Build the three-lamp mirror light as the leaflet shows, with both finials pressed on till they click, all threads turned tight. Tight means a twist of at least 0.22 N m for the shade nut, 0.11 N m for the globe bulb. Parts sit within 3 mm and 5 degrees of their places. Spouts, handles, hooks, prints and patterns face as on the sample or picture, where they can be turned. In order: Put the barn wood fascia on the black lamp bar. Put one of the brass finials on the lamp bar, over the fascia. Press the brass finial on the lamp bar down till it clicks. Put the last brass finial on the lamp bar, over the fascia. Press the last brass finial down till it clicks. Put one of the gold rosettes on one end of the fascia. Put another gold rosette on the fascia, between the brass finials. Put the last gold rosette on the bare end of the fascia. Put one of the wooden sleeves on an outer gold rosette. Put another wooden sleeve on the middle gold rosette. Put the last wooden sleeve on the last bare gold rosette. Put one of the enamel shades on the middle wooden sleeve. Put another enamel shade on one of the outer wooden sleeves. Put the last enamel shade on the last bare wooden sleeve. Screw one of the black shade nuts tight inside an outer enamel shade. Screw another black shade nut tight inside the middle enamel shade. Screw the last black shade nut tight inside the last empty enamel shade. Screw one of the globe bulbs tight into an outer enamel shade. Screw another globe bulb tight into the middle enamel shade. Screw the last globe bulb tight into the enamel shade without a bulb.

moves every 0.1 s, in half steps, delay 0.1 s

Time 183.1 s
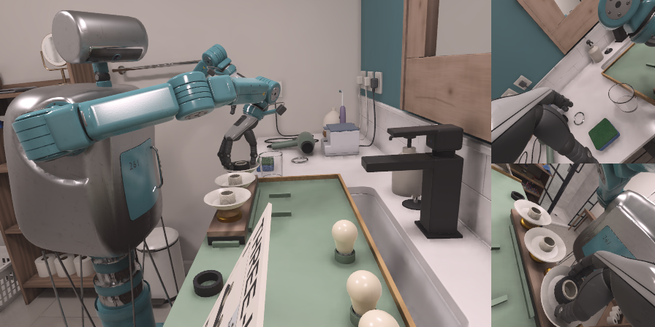C516 R491565475500600500408500461056t515511625i524582625m506582625e467512436 L500536544500600500401500513096t515512623i521394624m504394625e437515603

hold
R500500500500504500500t500505500i500495500m500495500
R500500500500510500500
R500500500500518500500t500505500i500495500m500495500
R500500500500528500500t500504500i500495500m500495500e506510480
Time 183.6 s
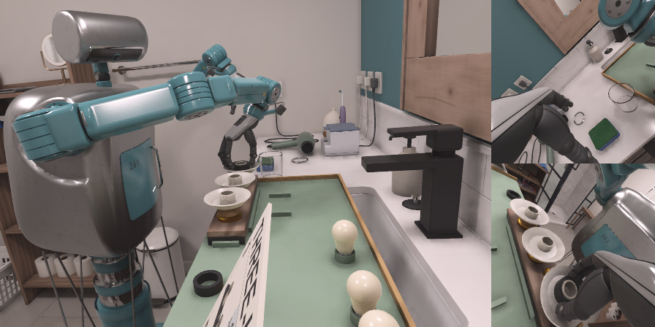C516 R491565475500600500406500465048t515515625i524578625m506578626e468512435 L500536544500600500401500513096t515512623i521394624m504394625e437515603

R500500500500548500500t500504500i499500500m500499500
R500500500500570500500t500499500i499499500
R500502500502588499500t500508499i499495499m500495499e519518413
R500500500502598499500t501516497i499490498m500491497
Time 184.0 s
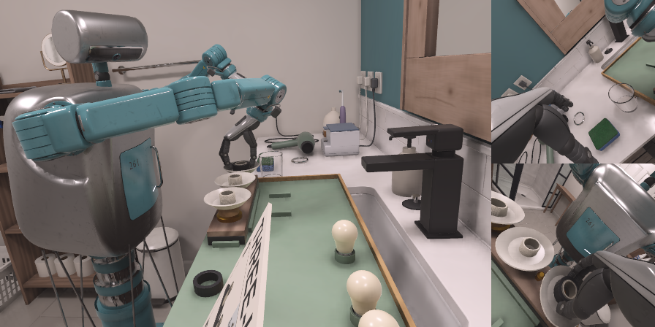C516 R491565475501600499400501506046t515516625i524577626m506577626e470514428 L500536544500600500401500513096t515512623i521394624m504394625e437515603

R502500499503602501500t502523495i499487498m499489497
R502498499501602502500i499488498
R502498499501602502500t503522495i499487498m500489497e485484396
R500498500502602499500
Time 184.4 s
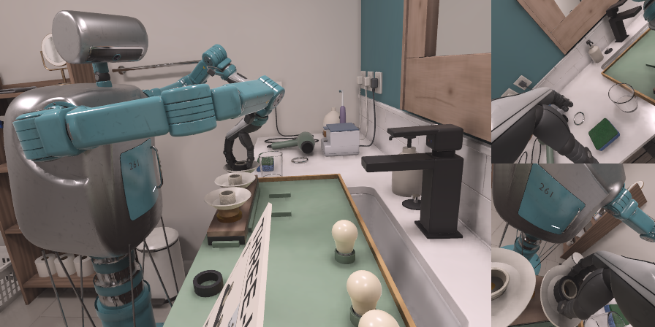C516 R491565475501600499430501572043t515518624i524576625m506576625e471517405 L500536544500600500401500513096t515512623i521394624m504394625e437515603

R500498500502604499500m500489497e473452418
R500498500502602499500
R500498500503592501500
R498498501503584501500e466402495
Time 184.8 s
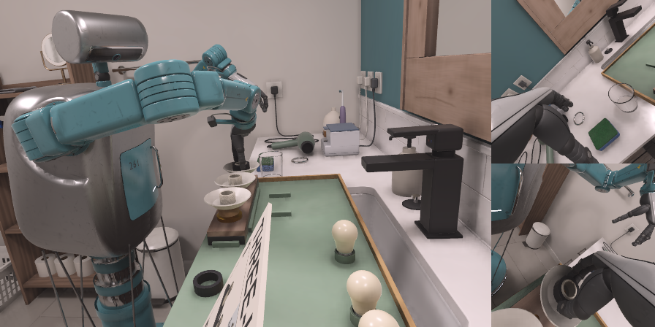C516 R491565475501600499497501600042t515518624i525575625m507575625e466507388 L500536544500600500401500513096t515512623i521394624m504394625e437515603

R498498501503576501500
R498498501502566499500
R498498501501558502500e472424546
R498498501501556502500e487466529
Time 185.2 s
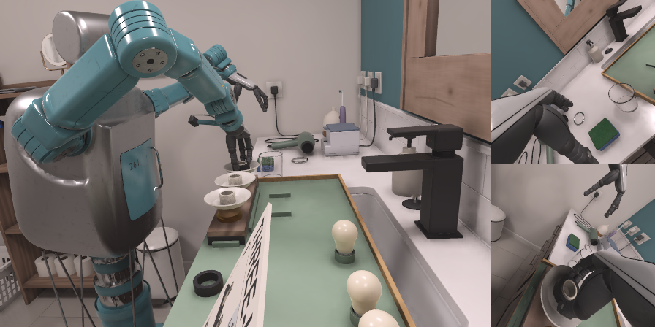C516 R491565475501600499547500588042t514518624i525575625m507575625e458485392 L500536544500600500401500513096t515512623i521394624m504394625e437515603

R498498501501558502500e505504509
R499498503502560499500e518530496
R501498502502544499500e518532496
R501496502502520499500t505523495
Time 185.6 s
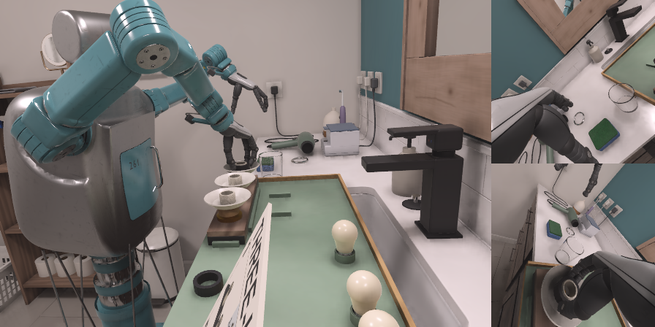C516 R491565475501600500578500562042t514518624i524575625m506575625e458484395 L500536544500600500401500513096t515512623i521394624m504394625e437515603

hold
hold
R499498503500496500500t502515497i499492498m500493498
R499498503500490500500t500504500i500498500m500498500
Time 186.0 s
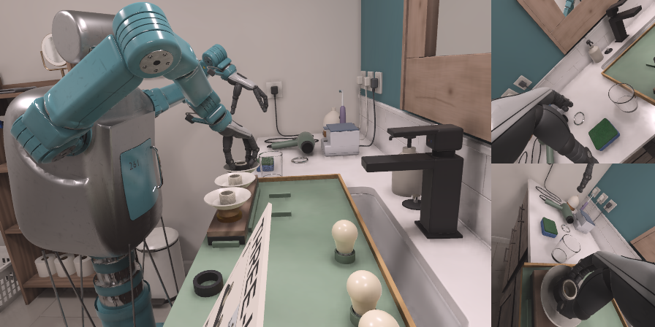C516 R491565475501600500581500559043t515518624i524575625m506575625e459485395 L500536544500600500401500513096t515512623i521394624m504394625e437515603

R499498503500482500500t500499500i500501500m500501500
R499498503500470500500t500499500i500501500m500502500
R500500500498454501500t500499500i500502500m500502500
R502500499498442501500t500498500i500503500m500503500
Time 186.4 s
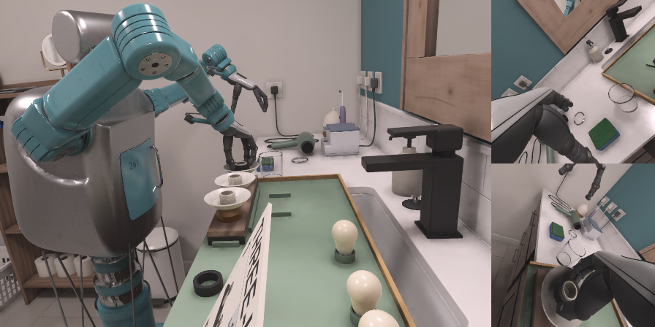C516 R490565475500600500569500572047t515515624i524577625m506577625e459486393 L500536544500600500401500513096t515512623i521394624m504394625e437515603

R502500499500436500500t500495500i500506500m500506500e516558464
R501500502502432499500t500496500m500505500e527600455
R500500500500430500500t500498500e529622468
R501500497500422500500i499501500e527618495
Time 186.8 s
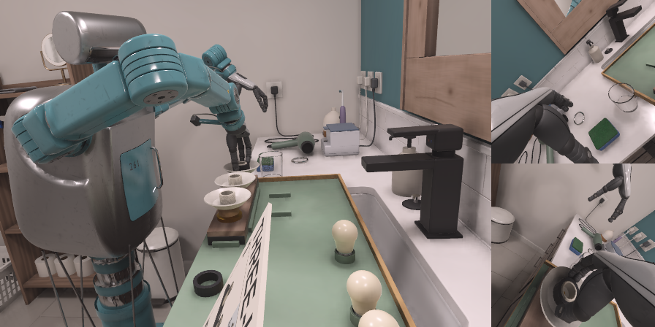C516 R491565475500600500529500596056t515511624i525582625m506582625e462498386 L500536544500600500401500513096t515512623i521394624m504394625e437515603

R501500497499408498500
R500504500499400498500
R501502502500398500500
R500500500500398500500
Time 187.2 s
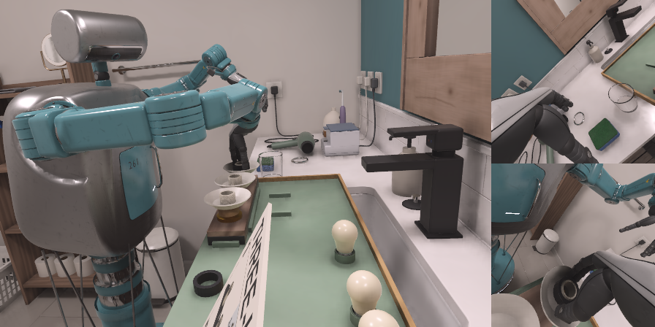C516 R491565475500600500463500593057t515511624i524583625m506583625e468518390 L500536544500600500401500513096t515512623i521394624m504394625e437515603

R498500501499396498500e518506602
R500500500498396497500
R500502500496398498500e503476611
R502500499496398498500
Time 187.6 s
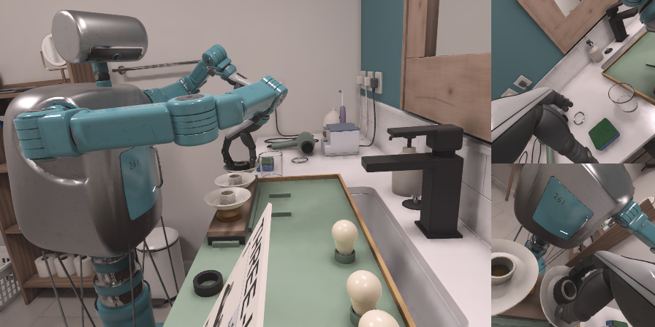C516 R491565475500600501409499542057t515511624i524583625m506583625e472522410 L500536544500600500401500513096t515512623i521394624m504394625e437515603

R502498499498398497500e487474604
R502500499498410497500e483464586
R502500499496428498500e480456566
R502500499496454498500
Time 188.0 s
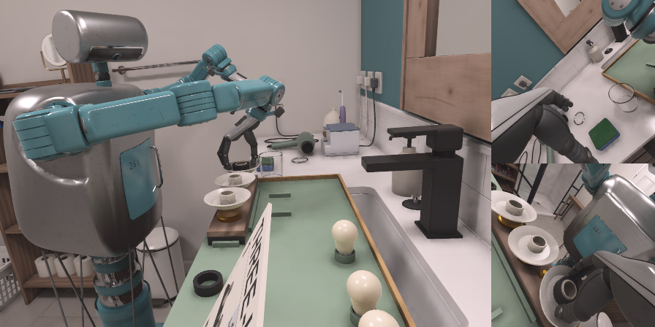C516 R490565475500600501403500476057t515511624i524583625m506583625e469516431 L500536544500600500401500513096t515512623i521394624m504394625e437515603

R502500499499480498500e493484516
hold
hold
R500500500499506498500t500501500i500499500m500499500
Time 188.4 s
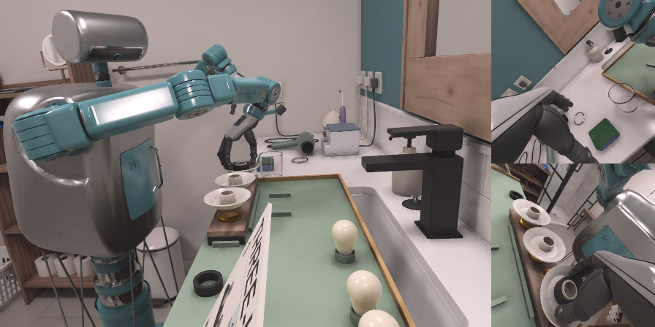C516 R491565475500600500408500462057t515511624i524583625m506583625e467512436 L500536544500600500401500513096t515512623i521394624m504394625e437515603

R501500502500510500500t500505500i500495500m500495500
R500500500500518500500e506512487
R500500500500528500500t500505500i500495500m500495500
R502500499500548500500t500504500i500495500m500495500e511516460
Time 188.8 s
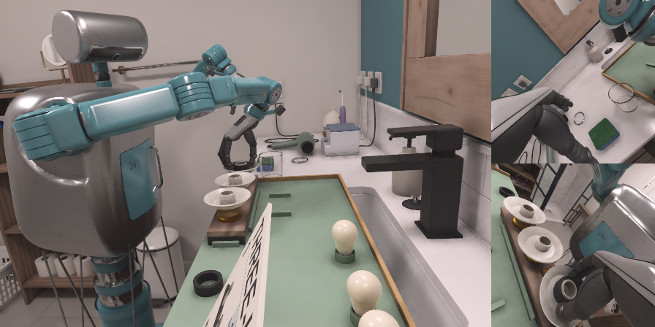C516 R491565475500600500404500471049t515515625i524578625m506578626e468513435 L500536544500600500401500513096t515512623i521394624m504394625e437515603

R500500500500570500500t500504500i500495500m500495500
R502500499502588499500i500498499m500498499
R502500499502598499500t501512498i499495499m500494498
R502500499503602501500t502520496i499491498m500490497
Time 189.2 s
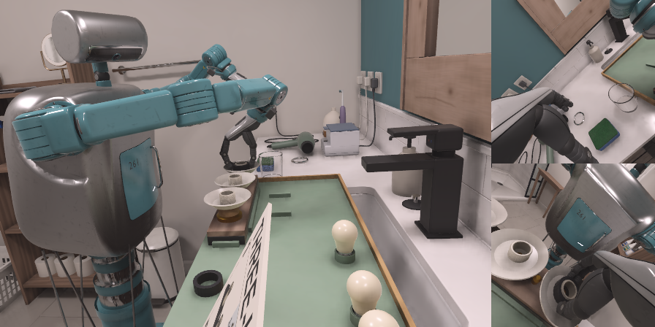C516 R491565475501600500403501524045t515517625i524577625m507577626e471515422 L500536544500600500401500513096t515512623i521394624m504394625e437515603

R500500500501602502500t502521495i499489498m499489497
R500500500501602502500t502522495i499487498m499487497
R500498500502602499500
R500498500502602499500e474458420
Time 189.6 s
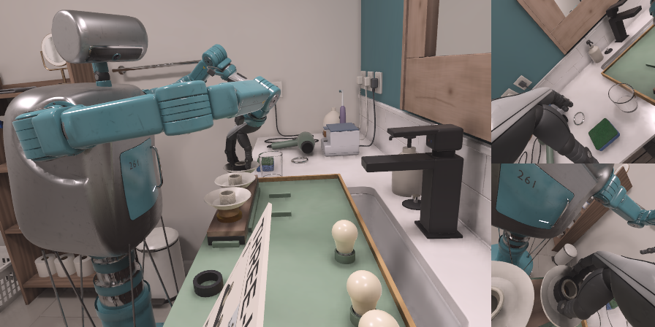C516 R491565475501600499446501584042t515518624i525576625m506576625e470515400 L500536544500600500401500513096t515512623i521394624m504394625e437515603

R500498500503600501500i498488498
R500498500503590501500
R501498502503582501500e470410493
R501498502503574501500
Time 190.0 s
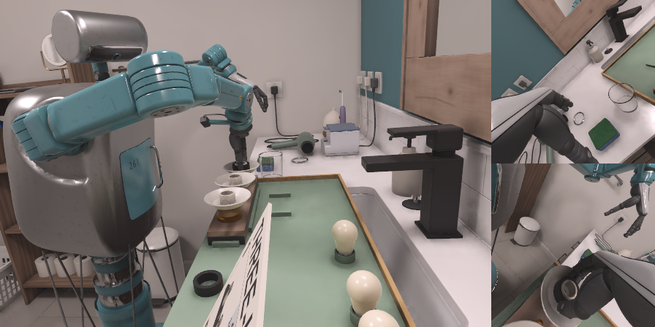C516 R491565475501600499512501599042t515518624i524575625m506575625e464504386 L500536544500600500401500513096t515512623i521394624m504394625e437515603

R501498502503564501500
R500498500501558502500
R498498501500556500500e480444543
R499500503500558500500e501492516
